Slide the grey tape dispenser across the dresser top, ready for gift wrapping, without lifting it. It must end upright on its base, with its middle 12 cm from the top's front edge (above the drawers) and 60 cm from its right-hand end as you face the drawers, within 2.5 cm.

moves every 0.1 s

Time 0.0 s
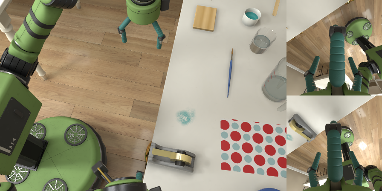C564 R492650251500600500477500403102e429622248 L498636362500600500477500403102e441612383

hold
L500503495
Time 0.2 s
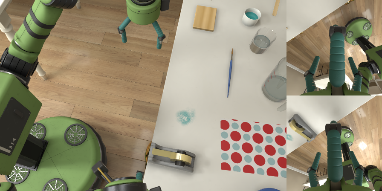C564 R492650251500600500477500403102e429622248 L498636362500600500477500403102e441612383

L501507488499499498500e501503505
L502513476498497496500e501504508
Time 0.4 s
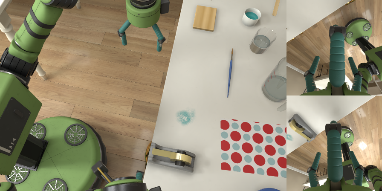C564 R492650251500600500477500403102e429622248 L498637360501600499478500402102e441613383

L504518466496495493500
L505523456495493490500
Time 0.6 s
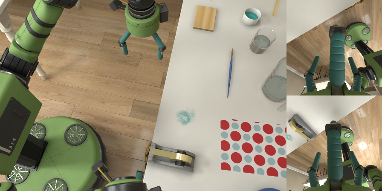C564 R492650251500600500477500403102e429622248 L499640355504600498480499402102e441613385

L506527448493491487500e500505511
L506529444491489485500
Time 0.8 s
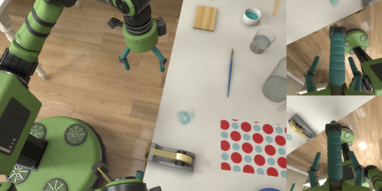C564 R492650251500600500477500403102e429622248 L500644346512599495485497401102e440614387

L507529443490488484500
L507528444489487483500
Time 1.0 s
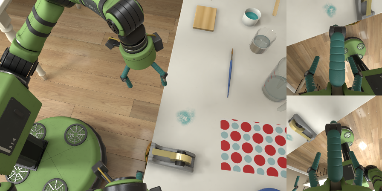C564 R492650251500600500477500403102e429622248 L501650336522597491492493401102e441615388

L507527445490487483500
L506527446490487482500
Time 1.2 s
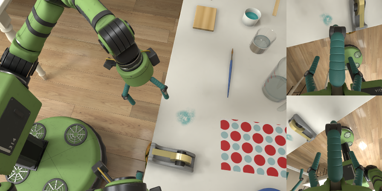C564 R492650251500600500477500403102e429622248 L503656324536593487501486401102e441614387

L506528445490488482500e505497483
L507529444490488483500
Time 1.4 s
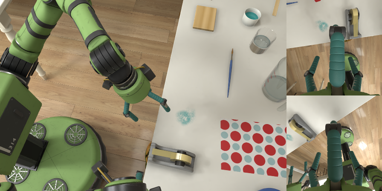C564 R492650251500600500477500403102e429622248 L504661315547587485507480402102e441614384

L507529443490489484500
L506527446492490486500
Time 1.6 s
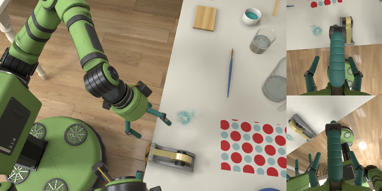C564 R492650251500600500477500403102e429622248 L505666305556582484512474404102e443613378

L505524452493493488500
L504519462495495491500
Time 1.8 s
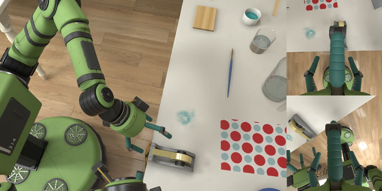C564 R492650251500600500477500403102e429622248 L506670296562577484514469406102e444612370

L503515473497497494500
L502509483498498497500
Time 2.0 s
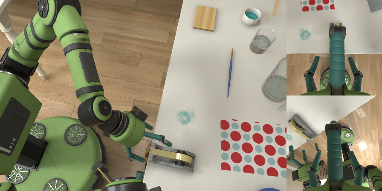C564 R492650251500600500477500403102e429622248 L506673291564575484515467407102e444612365

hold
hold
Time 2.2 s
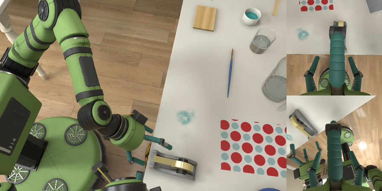C564 R492650251500600500477500403102e429622248 L506673290565574484515466407102e445612363

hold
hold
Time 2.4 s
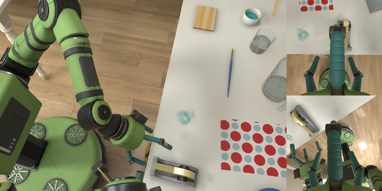C564 R492650251500600500477500403102e428622248 L506673290565574484515466407102e445612363

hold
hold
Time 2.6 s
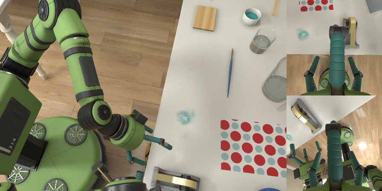C564 R492650251500600500477500403102e429622248 L506673290565574484515466407102e445612363

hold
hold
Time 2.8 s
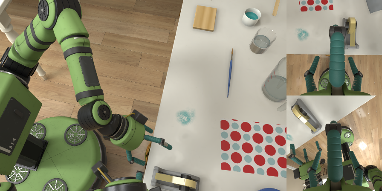C564 R492650251500600500477500403102e429622248 L506673290565574484515466407102e445612363

R496500494 L504500494500500500494
R492500487 L508500486500499500500
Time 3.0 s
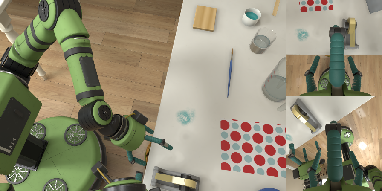C564 R492650251500600500477500403102e428622248 L507673289565574483515466407096e445612362

R487500477e484490466 L514500476
R483500470 L517500468500498500500
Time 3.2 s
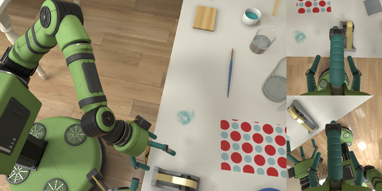C564 R489650246500600500477500403102e425619243 L509673285565574484516466407096e446614358

R480500463 L522501463500498500500
R478499460 L524503460500498500500
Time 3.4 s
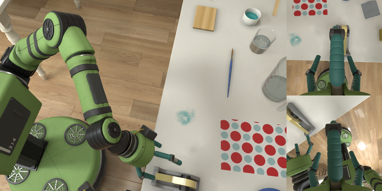C564 R486650240500600500477500403102e421618235 L513673278565575485517467407096e448617351

R478500462 L528509464500498499500
R480500467 L530517470
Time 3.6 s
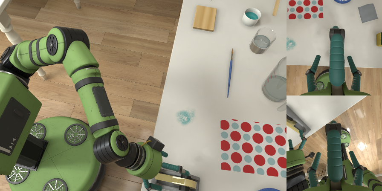C564 R482650234501600500477500403102e417617228 L517674273565575486518467407096e450621343

R485500475 L531524480
R490500482e492504484 L530527488
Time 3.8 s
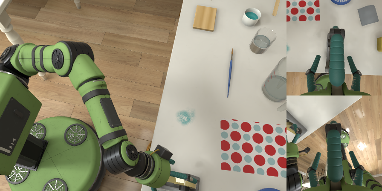C564 R479650228501600500477500403102e413617224 L524680268565575487519467408096e452627337

R495500491 L526526494
R498500496 L521522497
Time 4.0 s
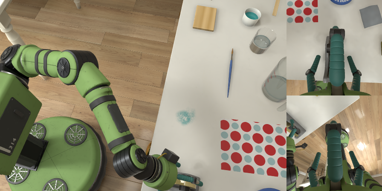C564 R478650227501600500477500403102e412617222 L528684267565575487519467408096e454633334

L515517498
L511512499
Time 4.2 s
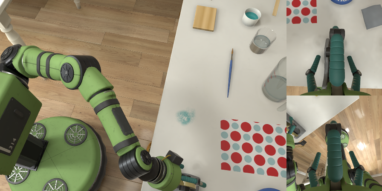C564 R478650227500600500477500403102e412618221 L531687267565574486519467408096e455636333

L506506499
hold
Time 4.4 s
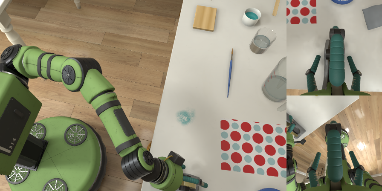C564 R478650227500600500477500403102e412618221 L532688266565574486519467408096e456638332

hold
L500500500500500500464
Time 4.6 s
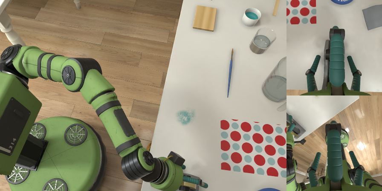C564 R478650227500600500477500403102e412618222 L532688266566574486519466408096e456638332

hold
hold
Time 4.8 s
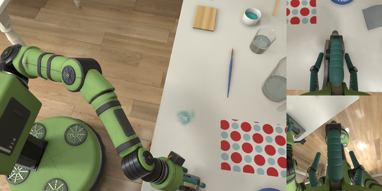C564 R478650227500600500477500403102e412618222 L532688266565574486518467408069e456638332

hold
hold
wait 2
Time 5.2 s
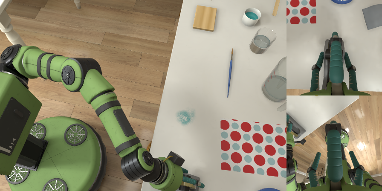C564 R478650227500600500477500403102e412618222 L532688266565574486519467408068e456638332

hold
L503501505
L504501510
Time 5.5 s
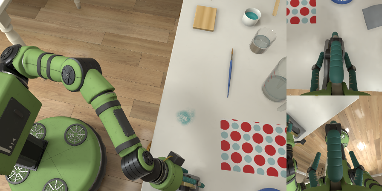C564 R478650227500600500477500403102e412618222 L532688266565574486519467408068e456638332

L507501518
L509501525
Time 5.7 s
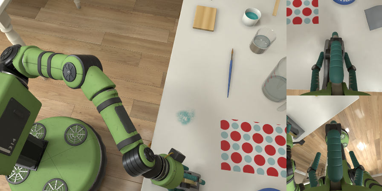C564 R478650226500600500477500403102e412618222 L533688269565574486519466408068e456637334

L511501532
L512502537
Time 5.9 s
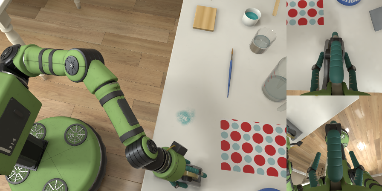C564 R478650226500600500477500403102e412618222 L535688275566574486519466408068e457636338

L513502541e509497537
L514502545e509499540
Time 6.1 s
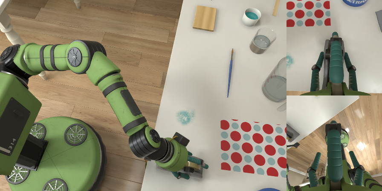C564 R478650226500600500477500403102e412618221 L536688280566574486519466408068e459635344

L515502546e508501540
L515502547e505500538
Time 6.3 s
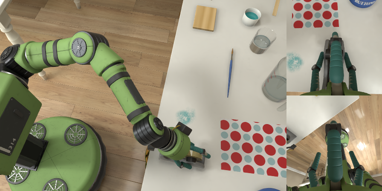C564 R478650227500600500477500403102e412617221 L539688289566574486519466408068e460635351

L515502547
L515502547
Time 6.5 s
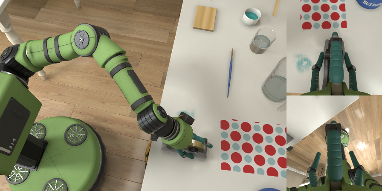C564 R478650226500600500477500403102e412618221 L542688297566574486518466408068e461635357

L515502547
L515502546
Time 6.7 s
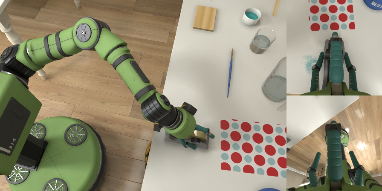C564 R478650227500600500477500403102e412618221 L544688305566574486518466408068e461635363

L514502544e502509532
L513502540e502511529
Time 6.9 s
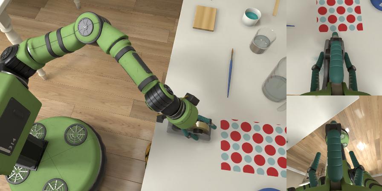C564 R478650227500600500477500403102e412618221 L547688312566574486518466408068e461636369

L511502534
L509502529
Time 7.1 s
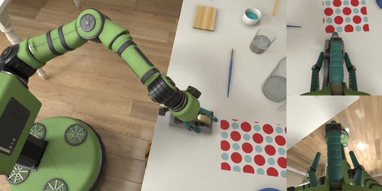C564 R478650227500600500477500403102e412617221 L548688318566574486518466408068e461638374

L507502522
L505502517
